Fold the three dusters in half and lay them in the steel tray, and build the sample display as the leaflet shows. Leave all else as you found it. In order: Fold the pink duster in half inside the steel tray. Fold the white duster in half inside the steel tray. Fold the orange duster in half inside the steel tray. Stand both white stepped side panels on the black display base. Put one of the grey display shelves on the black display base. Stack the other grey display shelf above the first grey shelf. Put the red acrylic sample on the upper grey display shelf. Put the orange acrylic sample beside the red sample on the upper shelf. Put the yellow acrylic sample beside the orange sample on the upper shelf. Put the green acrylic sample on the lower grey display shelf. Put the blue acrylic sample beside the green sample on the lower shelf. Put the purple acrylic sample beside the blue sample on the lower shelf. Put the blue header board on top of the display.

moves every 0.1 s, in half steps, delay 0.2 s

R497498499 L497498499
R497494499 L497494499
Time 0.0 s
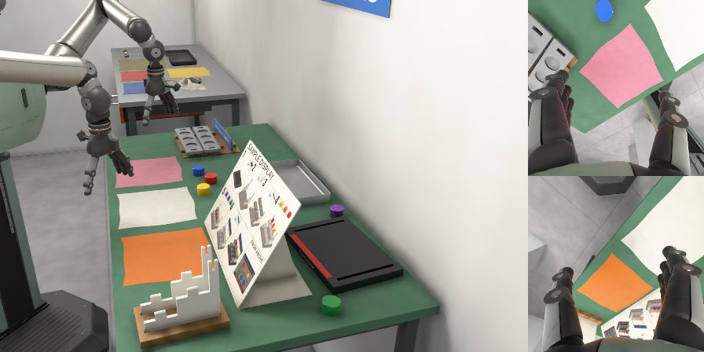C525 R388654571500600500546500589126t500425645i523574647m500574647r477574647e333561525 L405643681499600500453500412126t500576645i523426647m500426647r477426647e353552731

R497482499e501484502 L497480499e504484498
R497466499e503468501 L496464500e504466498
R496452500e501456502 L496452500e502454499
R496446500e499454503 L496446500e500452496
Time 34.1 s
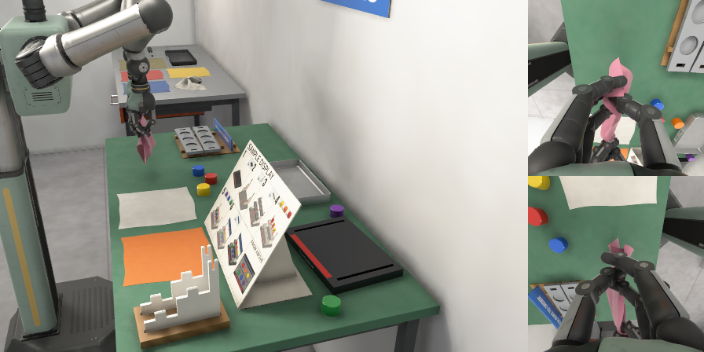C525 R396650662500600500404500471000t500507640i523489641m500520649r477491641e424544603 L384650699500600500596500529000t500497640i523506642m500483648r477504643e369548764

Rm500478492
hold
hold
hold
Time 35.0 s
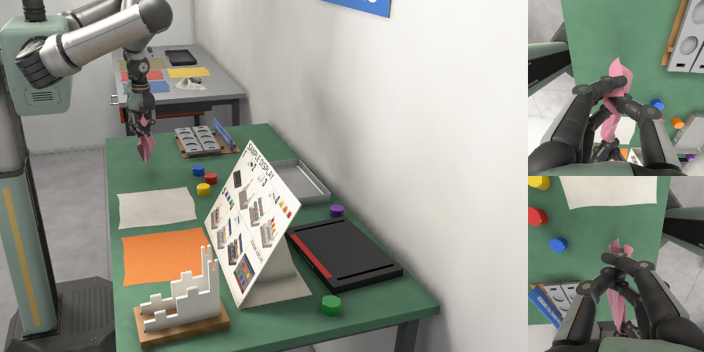C525 R396650662500600500404500471000t500507640i523489641m500520649r477490641e424544603 L384650699500600500596500529000t500497640i523506642m500483648r477504643e369548764

B513483499
B521473498
B528464498
B533456497
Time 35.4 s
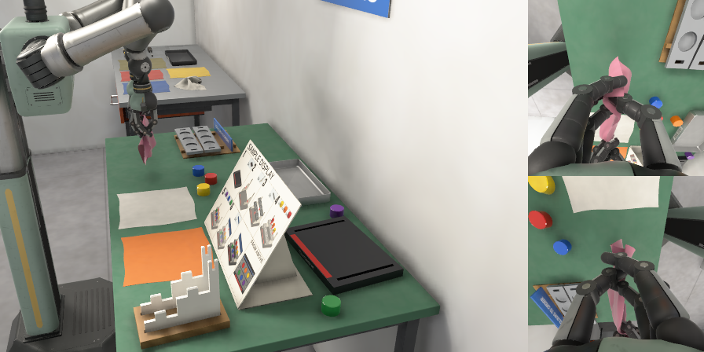C525 R400650659501600500404501471000t500508640i523489641m500520649r477490641e427544600 L387650696501600500596499529000t500497640i523506642m500483648r477504643e373548761

R500498496 L500500496500500500500 B537451497
B537451497
Lr500503498 B537451497
B536452497
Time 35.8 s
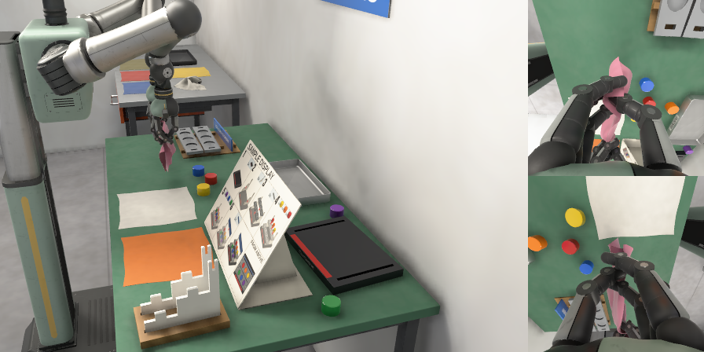C525 R419651645500600500404500472000t500507640i523489641m500520649r477490641e446544586 L407650682500600500596500528000t500497640i523506642m500483648r477504643e393548748

B532458498
Lm500520493 B528464498
B521472498
B513482499
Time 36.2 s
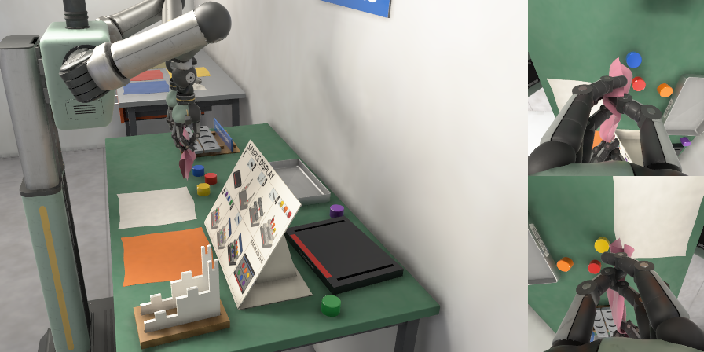C525 R441650628500600501404500473000t500508640i523489641m500520649r477490641e466544570 L429650665500600500596500527000t500497640i523506642m500483648r477504643e414548733

hold
hold
hold
hold
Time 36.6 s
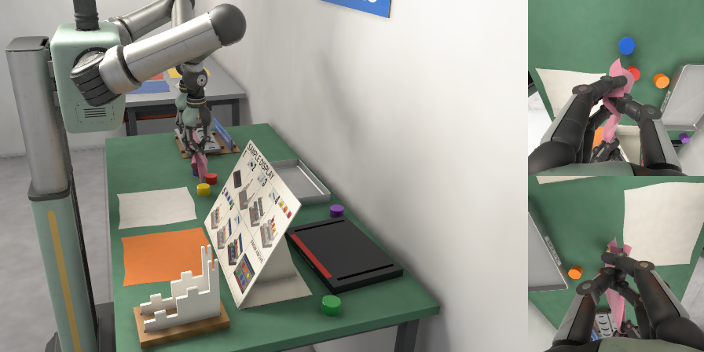C525 R448650623500600501404500473000t500507640i523489641m500520649r477490641e474544564 L436650660500600500596500527000t500497640i523506642m500483649r477504643e422548726

hold
hold
hold
hold
